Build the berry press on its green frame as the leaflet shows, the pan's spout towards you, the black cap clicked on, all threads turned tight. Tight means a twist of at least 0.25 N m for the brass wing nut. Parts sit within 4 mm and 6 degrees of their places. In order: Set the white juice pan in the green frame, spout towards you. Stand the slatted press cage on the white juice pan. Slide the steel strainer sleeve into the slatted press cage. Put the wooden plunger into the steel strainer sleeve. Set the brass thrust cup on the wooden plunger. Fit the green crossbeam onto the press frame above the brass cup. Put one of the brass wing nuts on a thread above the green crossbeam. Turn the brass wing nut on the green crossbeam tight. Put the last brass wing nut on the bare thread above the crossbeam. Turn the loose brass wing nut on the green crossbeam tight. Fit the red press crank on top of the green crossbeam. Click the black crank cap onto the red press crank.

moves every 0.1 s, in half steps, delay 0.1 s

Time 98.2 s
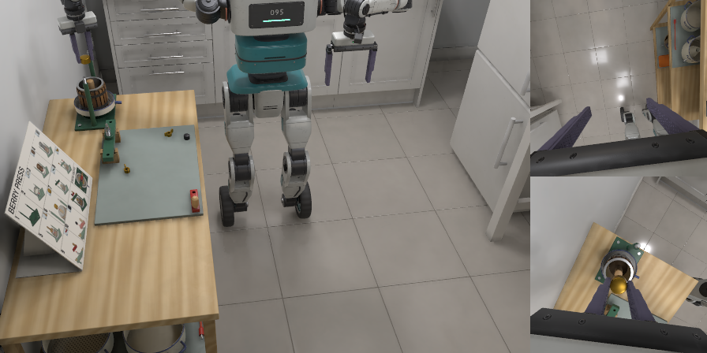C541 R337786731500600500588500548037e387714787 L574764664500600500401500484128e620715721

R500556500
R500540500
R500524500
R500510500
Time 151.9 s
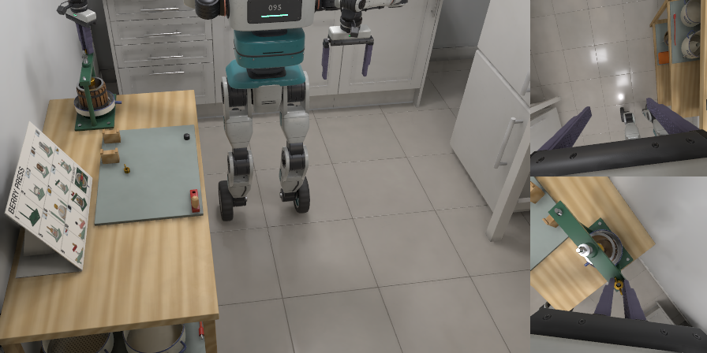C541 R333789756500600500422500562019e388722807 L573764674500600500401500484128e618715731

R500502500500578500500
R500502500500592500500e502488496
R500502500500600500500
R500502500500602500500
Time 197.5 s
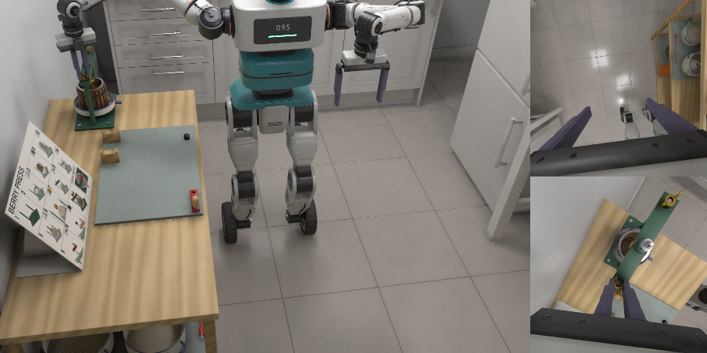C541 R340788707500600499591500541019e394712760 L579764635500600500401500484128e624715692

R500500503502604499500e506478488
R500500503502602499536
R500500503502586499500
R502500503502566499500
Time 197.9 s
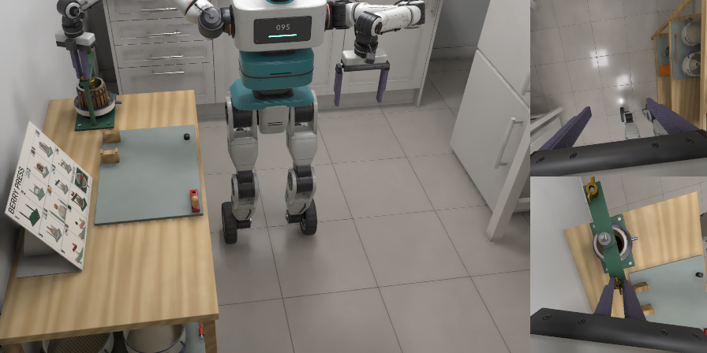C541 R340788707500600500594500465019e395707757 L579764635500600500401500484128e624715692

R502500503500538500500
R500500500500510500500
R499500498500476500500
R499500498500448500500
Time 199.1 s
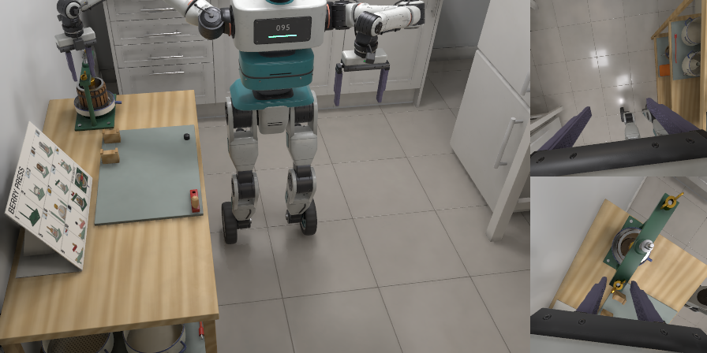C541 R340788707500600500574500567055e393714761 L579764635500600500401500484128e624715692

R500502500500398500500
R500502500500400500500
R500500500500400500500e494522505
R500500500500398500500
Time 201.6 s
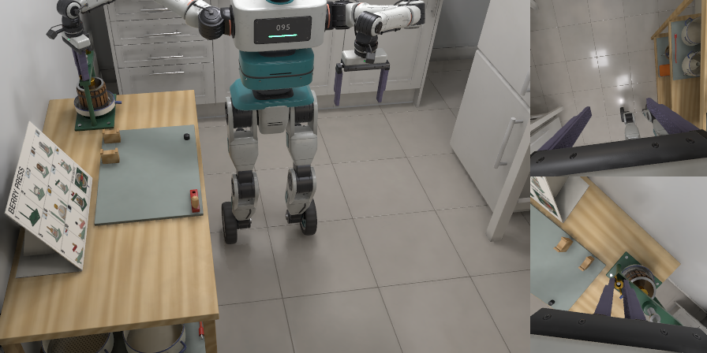C541 R340789707500600500441500581019e391721762 L579764635500600500401500484128e624715692

R500500500500600500500
R498500501500602500500e505484496
R498500501500602500500
R498500501501602502500
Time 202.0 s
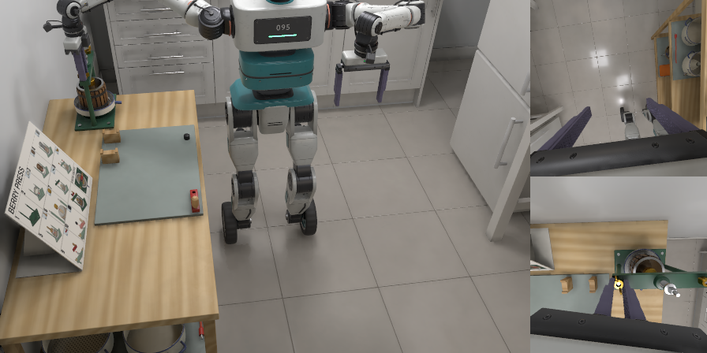C541 R340789707500600500521500598019e392717761 L579764635500600500401500484128e624715692

R498500501501602502500e503482495
R498500501500602500500
R498500501500600500500
R500500503500600500500
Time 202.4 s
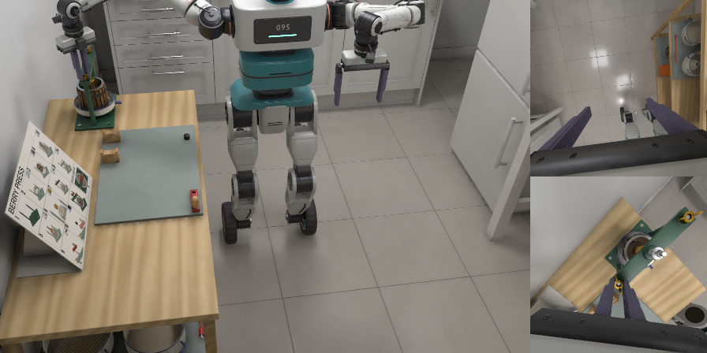C541 R340789707500600499578500563019e393714760 L579764635500600500401500484128e624715692

R500500503500602500500e505478491
R500500503502602499500
R500500503502602499500
R501500504502600499536e507478487
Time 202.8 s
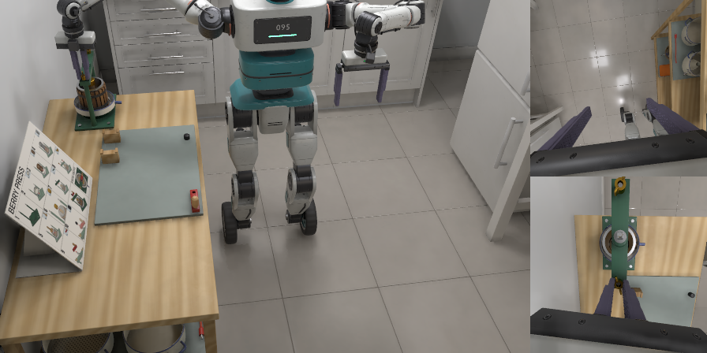C541 R340789707500600499600500492019e394709758 L579764635500600500401500484128e624715692

R501500504502584499500
R502500503502564499500
R502500503502538499500
R502500499500508500500
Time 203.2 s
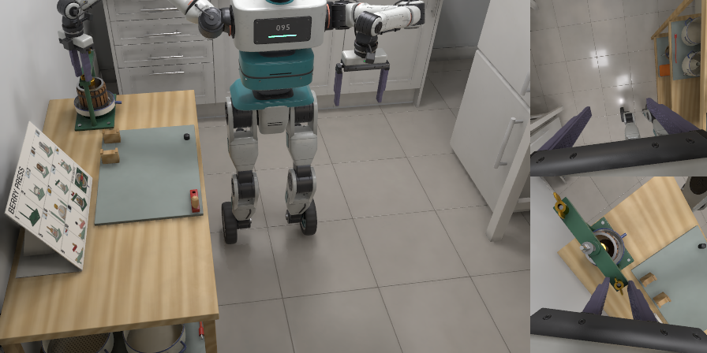C541 R340789707500600500580500439052e396704755 L579764635500600500401500484128e624715692

R499500498500476500500
R500500500500448500500
R500500500500424500500
R500500500500406500500e493526516
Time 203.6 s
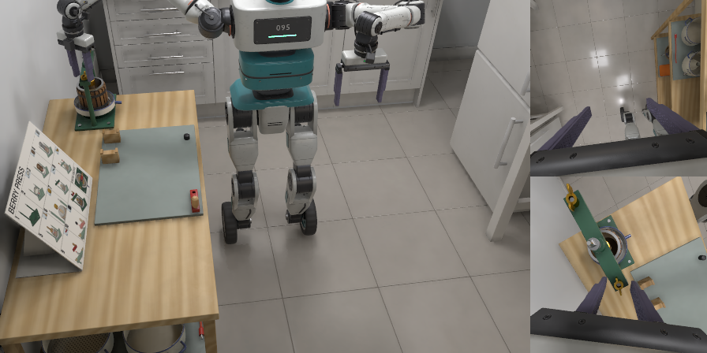C541 R340789707500600500592500461055e396705756 L579764635500600500401500484128e624715692

R500500500500400500500
R500502500500398500500
R502502499500398500500e492526512
R500500500500400500500
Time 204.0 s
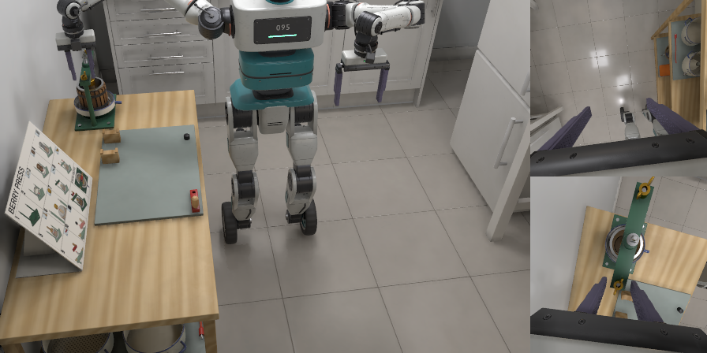C541 R340789707500600500594500535055e394710759 L579764635500600500401500484128e624715692

R500500500500400500500
R500500500500398500500e496522508
R500500500500398500500
R500500500500400500500
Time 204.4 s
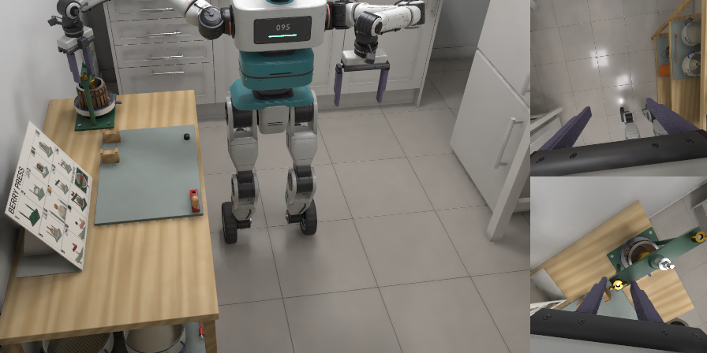C541 R340789707500600500544500590055e393715761 L579764635500600500401500484128e624715692

R500500500500400500500e495520507
R500500500500398500500
R500500500500398500500
R500500500500402500500
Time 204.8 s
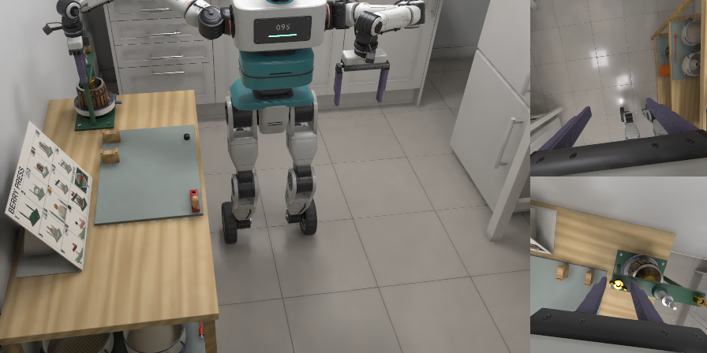C541 R340789707500600500460500592055e391720762 L579764635500600500401500484128e624715692

R500500500500416500500e498516504
R500500500498436501500
R500500500500464500500
R500500500500488500500
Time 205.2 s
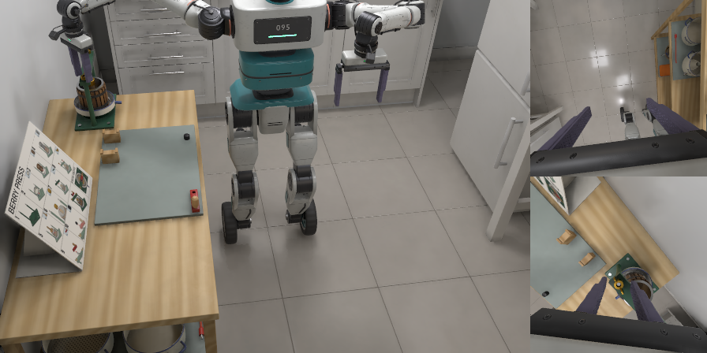C541 R340789707500600500423500564055e391722763 L579764635500600500401500484128e624715692

hold
R500500500500500500460
R500500500500500500460
R500500500500500500460
hold
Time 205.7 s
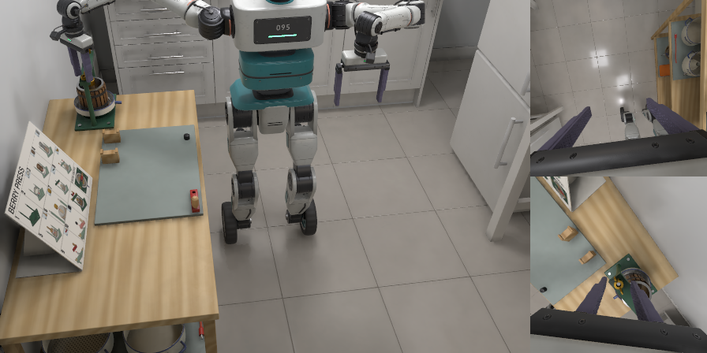C541 R340789707500600500421500562053e391722763 L579764635500600500401500484128e624715692

R500500500500502500466
hold
R500500500500500500500
hold
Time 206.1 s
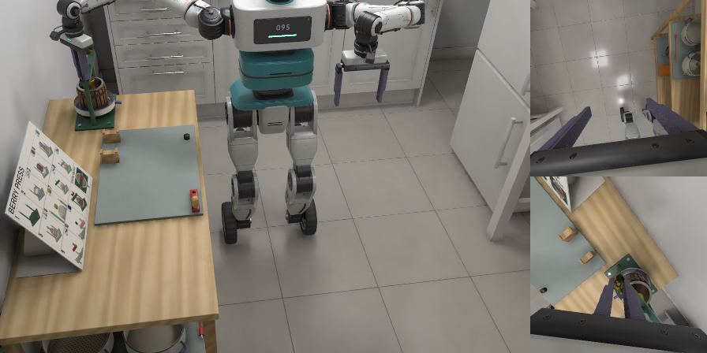C541 R340789707500600500422500562019e391722763 L579764635500600500401500484128e624715692

hold
hold
hold
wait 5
R500500500500526500500
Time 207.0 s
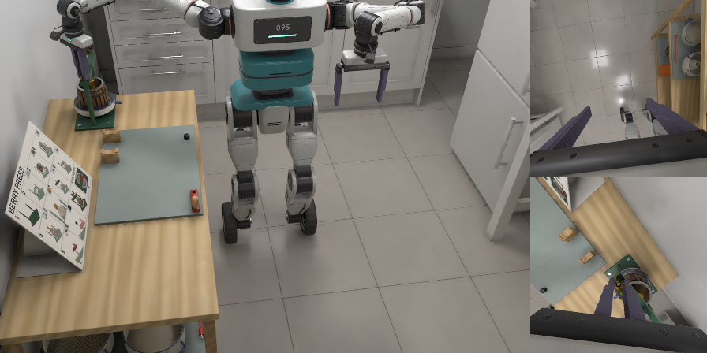C541 R340789707500600500422500562019e391722763 L579764635500600500401500484128e624715692

R500500500500554500500
R500500500500576500500e502492499
R500500500500592500500
R500500500500600500500
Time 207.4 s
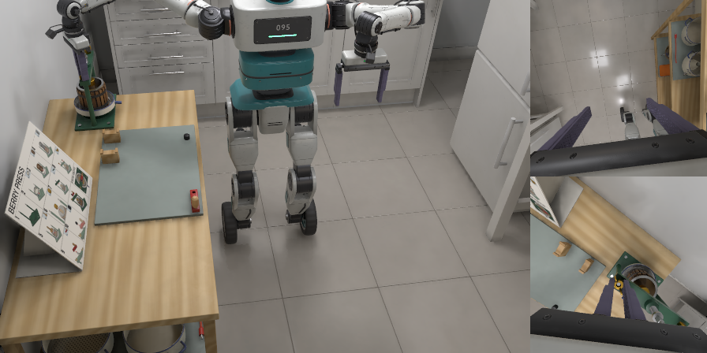C541 R340789707500600500448500585019e391721762 L579764635500600500401500484128e624715692

R500500500500602500500e505484496
R498500501500602500500
R498500501500602500500
R500500500500602500500e503482495
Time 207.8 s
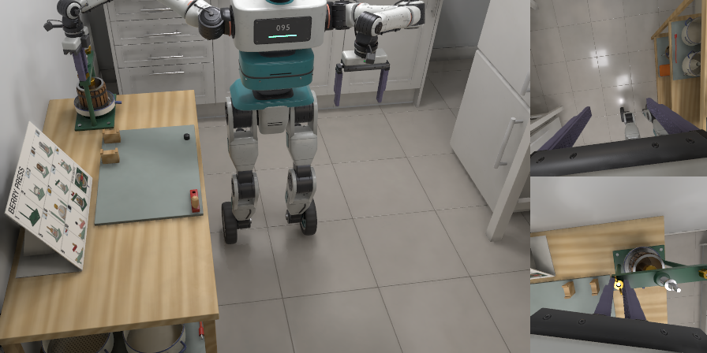C541 R340789707500600500521500598019e392717761 L579764635500600500401500484128e624715692

R500500500500602500500
R501500502500602500500
R501500502500602500500e505478491
R501500502502600499500
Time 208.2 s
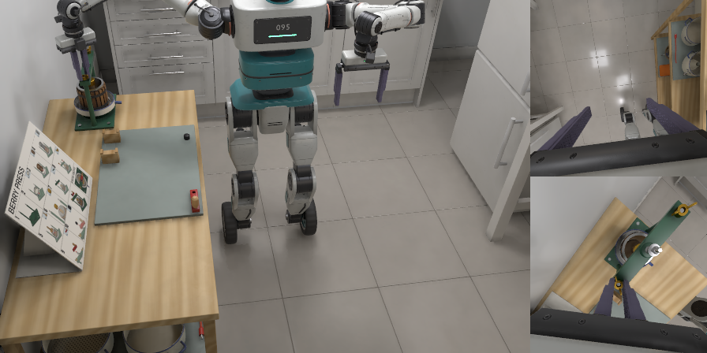C541 R340789707500600499583501555019e393713760 L579764635500600500401500484128e624715692

R501500502502600499500
R501500502500602500500e506478488
R501500502500600500536
R501500502502584499500
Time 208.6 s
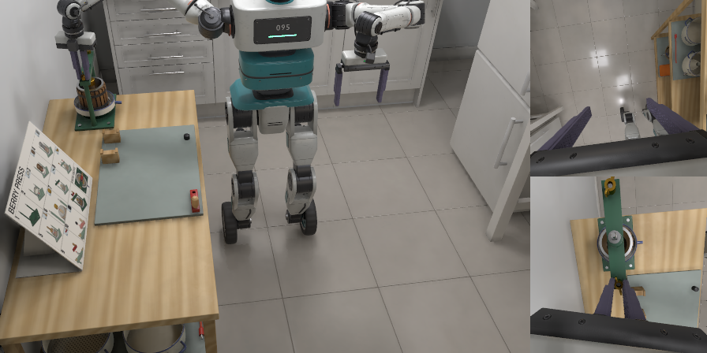C541 R340789707499600500598500482019e395708757 L579764635500600500401500484128e624715692

R501500502502564499500
R501500502500536500500
R500500500500508500500
R499500498500476500500
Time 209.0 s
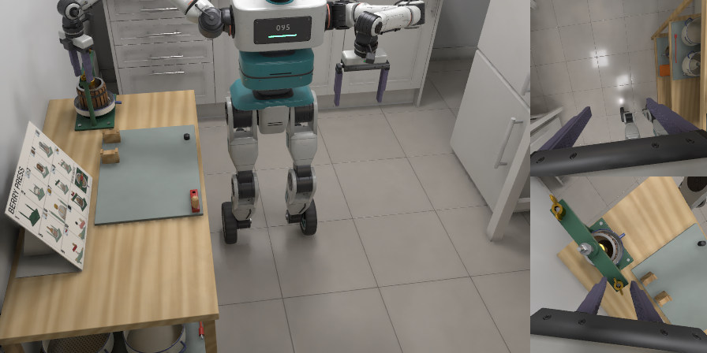C541 R340789707500600500579500438055e396704755 L579764635500600500401500484128e624715692

R499500498500448500500
R500500500500424500500e493524516
R500500500500408500500
R500500500500400500500
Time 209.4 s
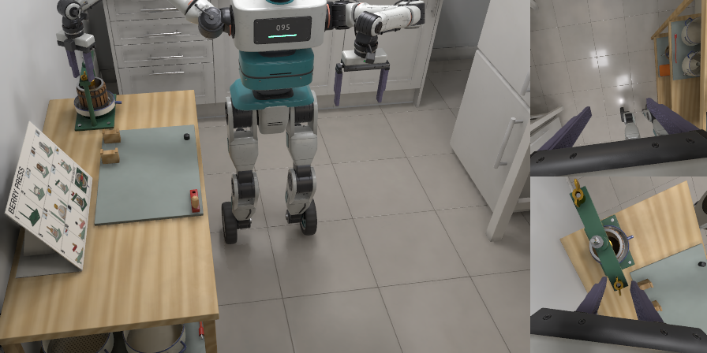C541 R340789707500600500595500469055e395706757 L579764635500600500401500484128e624715692

R500500500500398500500
R500500500500398500500e493528513
R500500500500400500500
R500500500500400500500
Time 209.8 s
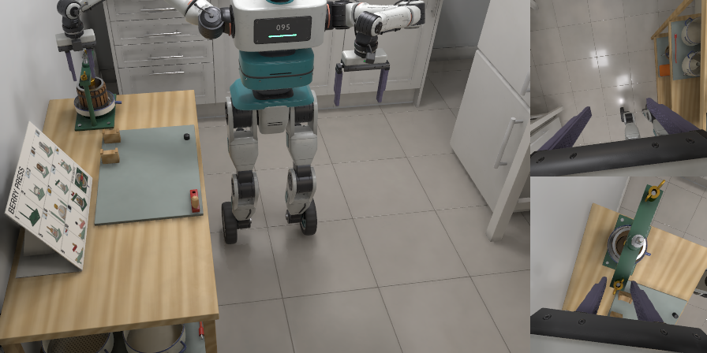C541 R340789707500600500586500552055e393713760 L579764635500600500401500484128e624715692

R500500500500398500500
R500500500500398500500e493524508
R500500500500400500500
R500500500500400500500
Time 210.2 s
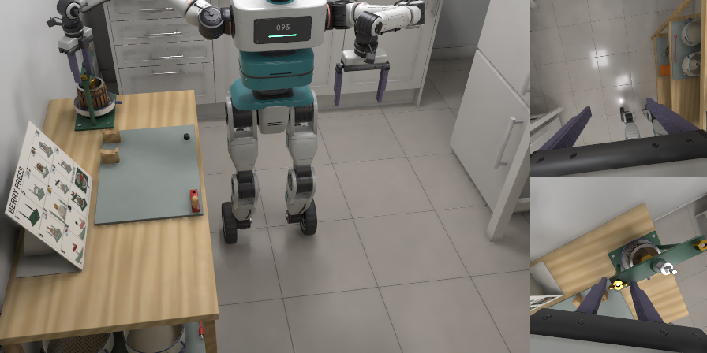C541 R340789707500600500535500594055e392717761 L579764635500600500401500484128e624715692

R500500500500398500500
R500500500500398500500e497520505
R500500500500402500500
R500500500500416500500
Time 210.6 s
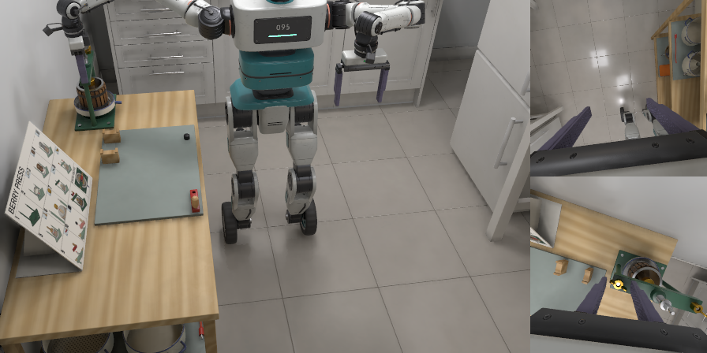C541 R340789707500600500460500592055e391720762 L579764635500600500401500484128e624715692

R500500500500436500500
R500500500500464500500
R500500500500488500500
hold
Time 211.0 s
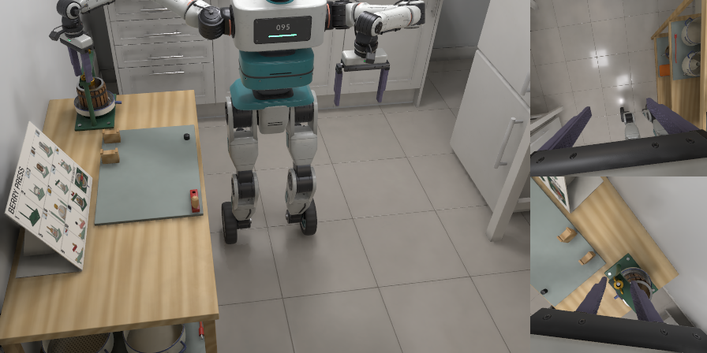C541 R340789707500600500422500563055e391722762 L579764635500600500401500484128e624715692

R500500500500500500460
R500500500500500500460
R500500500500500500460
hold
R500500500500500500460
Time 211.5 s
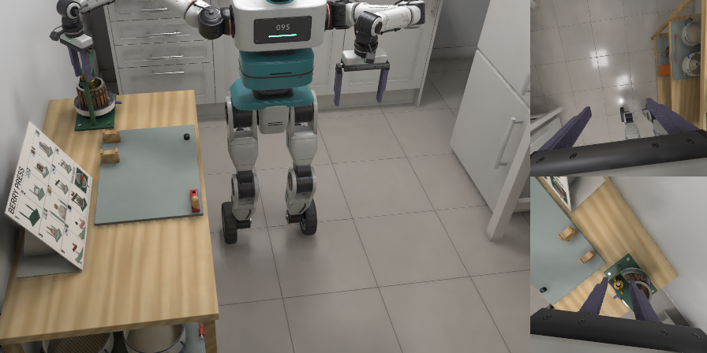C541 R340789707500600500421500562038e391722762 L579764635500600500401500484128e624715692

hold
hold
hold
hold
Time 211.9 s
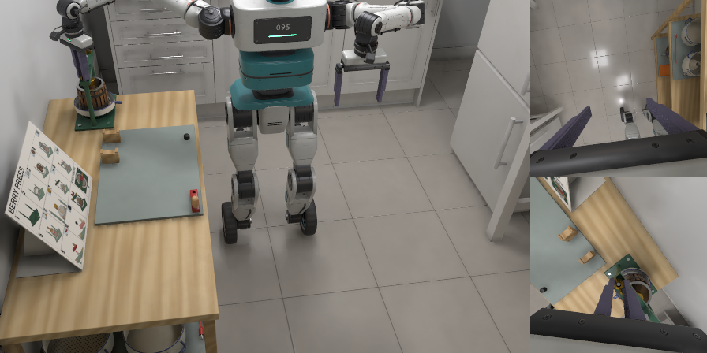C541 R340789707500600500421500562019e391722762 L579764635500600500401500484128e624715692

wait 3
R501502502
hold
hold
R500502503500526500500e498506501
R498502501500554500500
R498502501500576500500
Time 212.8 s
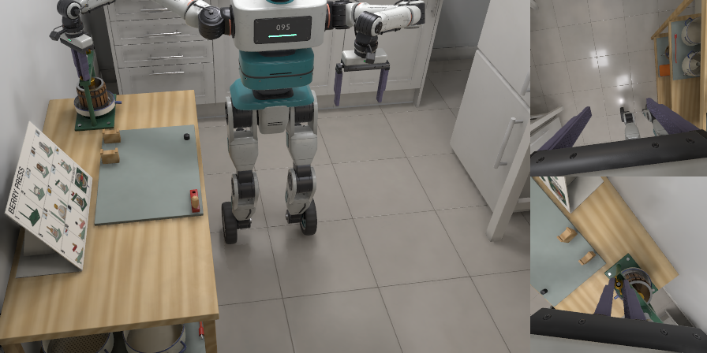C541 R340789707500600500426500568019e391722763 L579764635500600500401500484128e624715692

R498502501500590500500
R498502501500596500500
R498502501500598500500e503488498
R500502503500600500500
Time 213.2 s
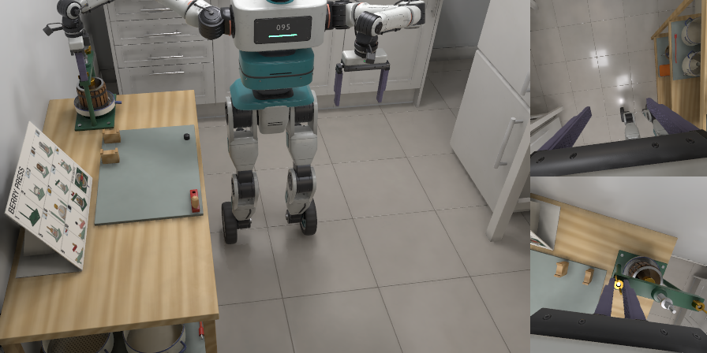C541 R340789707500600500481500598019e392719762 L579764635500600500401500484128e624715692

R500502503500600500500
R500502503500598500500
R500502503502598499500e504482492
R500502503502598499500
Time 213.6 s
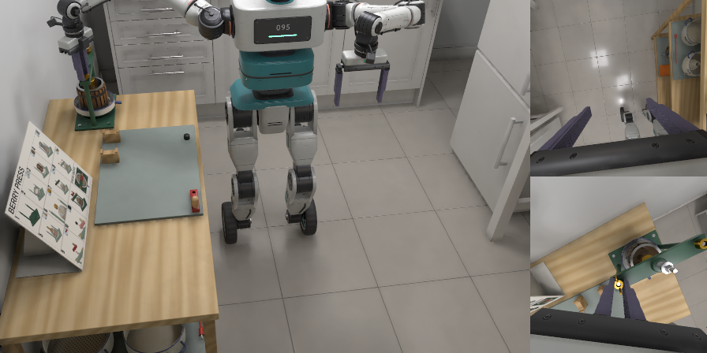C541 R340789707500600499553501585019e393715761 L579764635500600500401500484128e624715692

R500502503502600499500
R500502503502600499500e505478491
R501502504502598499500
R501502504502598499500
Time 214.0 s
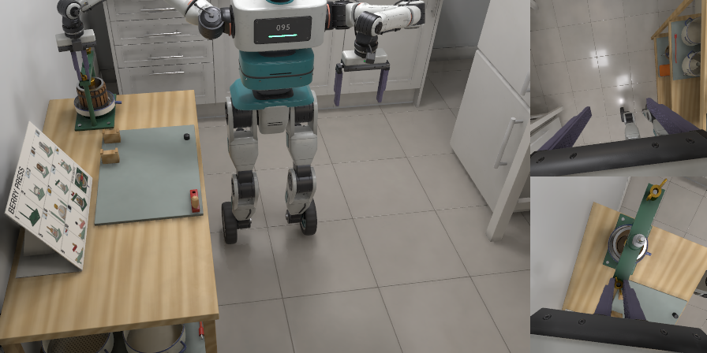C541 R340789707500600499596500526019e394711759 L579764635500600500401500484128e624715692

R501502504502596499536e507478487
R501502504502582499500
R501502504502564499500
R500500500500536500500
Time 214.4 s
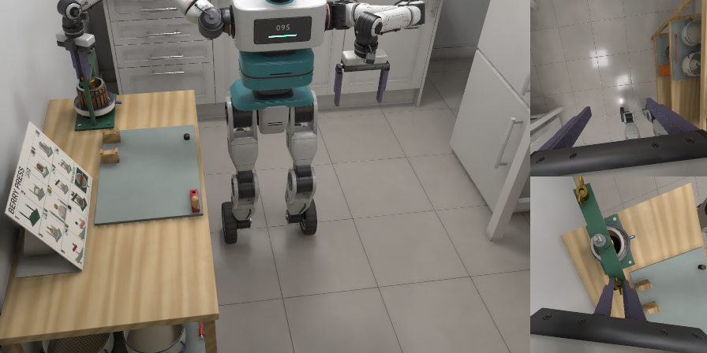C541 R340789708500600500589500454040e396705756 L579764635500600500401500484128e624715692

R500500500500508500500
R502500499500476500500
R500500500500448500500e494518512
R499500498500422500500
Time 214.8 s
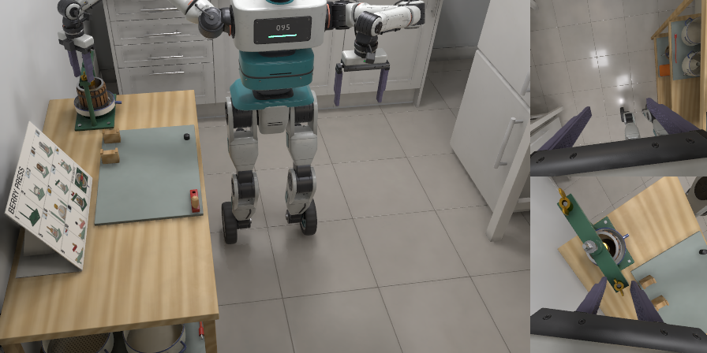C541 R340789708500600500587500451055e396705756 L579764635500600500401500484128e624715692

R499500498500406500500
R502500499500400500500
R500500500500400500500e493528513
R500500500500400500500
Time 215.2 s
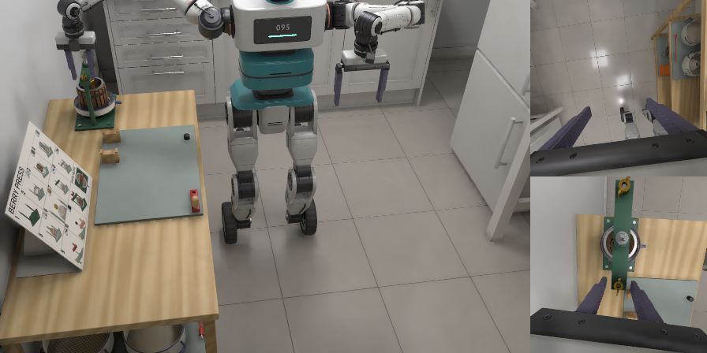C541 R340789707500600500599500515055e394710759 L579764635500600500401500484128e624715692

R500500500500398500500
R500500500500398500500
R500500500500400500500e493524508
R500500500500400500500
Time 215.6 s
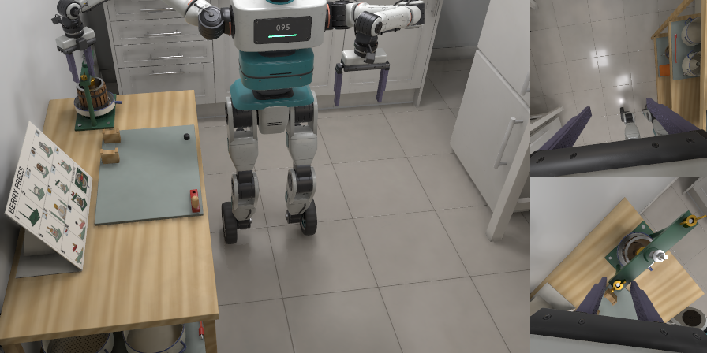C541 R340789707500600500561500579055e393715761 L579764635500600500401500484128e624715692

R500500500500398500500
R500500500501398502500
R500500500500400500500e497520505
R500500500500400500500
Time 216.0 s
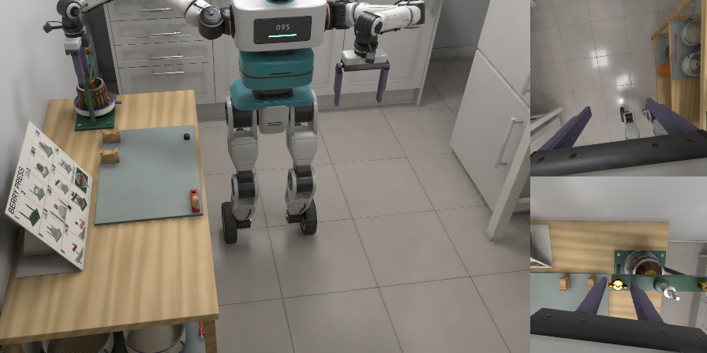C541 R340789707500600500489500599055e392719762 L579764635500600500401500484128e624715692

R500500500500402500500
R500500500500414500500e497516502
R500500500500434500500
R500502500500464500500
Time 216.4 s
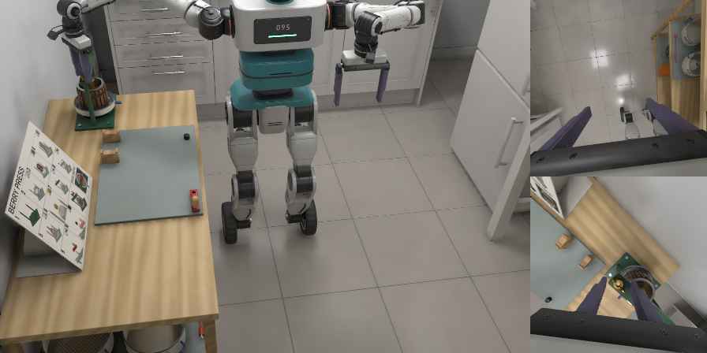C541 R340789707500600500426500568055e391723763 L579764635500600500401500484128e624715692

hold
R500500500
R500500500500500500460
R500500500500500500460
R500500500500500500460
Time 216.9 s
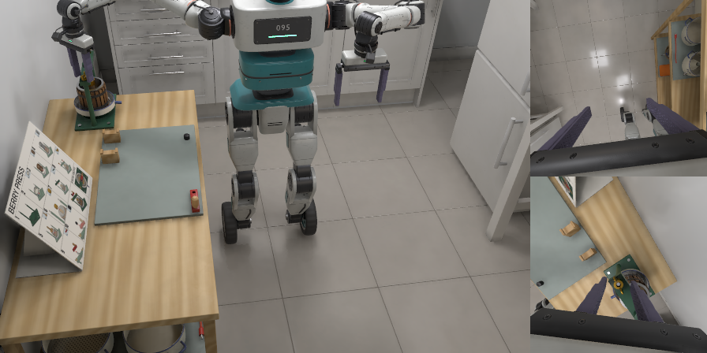C541 R340789707500600500416500555055e391723763 L579764635500600500401500484128e624715692

hold
R500500500500500500462
hold
hold
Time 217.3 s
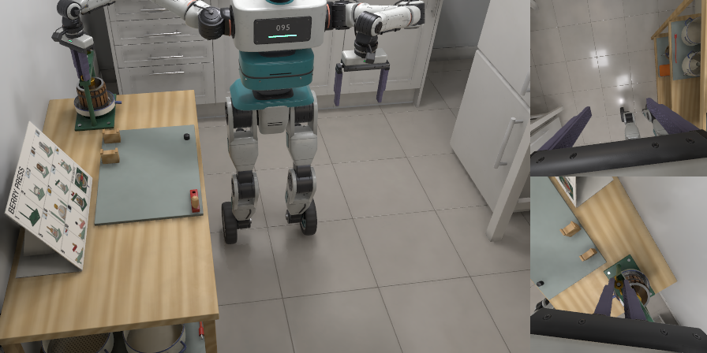C541 R340789707500600500416500555019e391723763 L579764635500600500401500484128e624715692

hold
hold
hold
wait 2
R500500500500526500500
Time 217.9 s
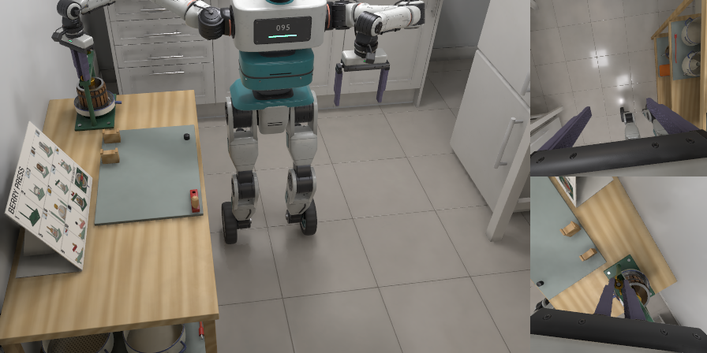C541 R340789707500600500416500555019e391723763 L579764635500600500401500484128e624715692

R500500500500554500500
R498500501500578500500e502492499
R498500501500594500500
R498500501500600500500
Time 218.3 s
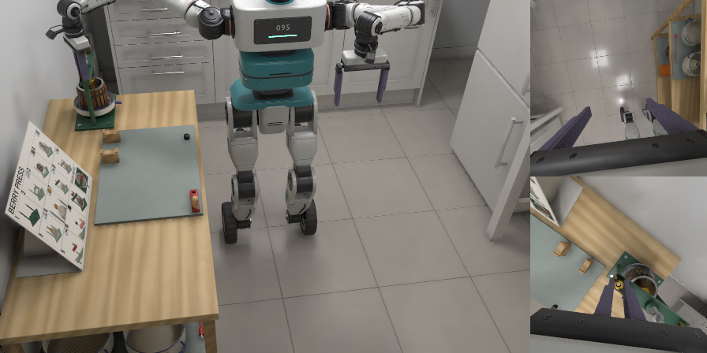C541 R340789707500600500449500586019e391722763 L579764635500600500401500484128e624715692

R498500501500600500500
R498500501500602500500e503486498
R500500503500602500500
R500500503500602500500
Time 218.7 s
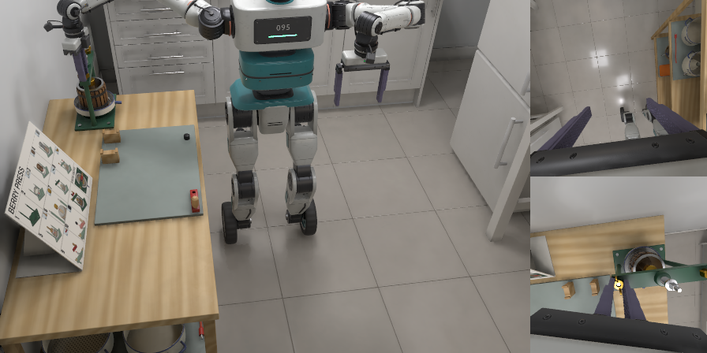C541 R340789707500600500522500598019e392718762 L579764635500600500401500484128e624715692

R500500503500602500500
R500500503500602500500e505482493
R498500504502598499536
R498500504502584499500
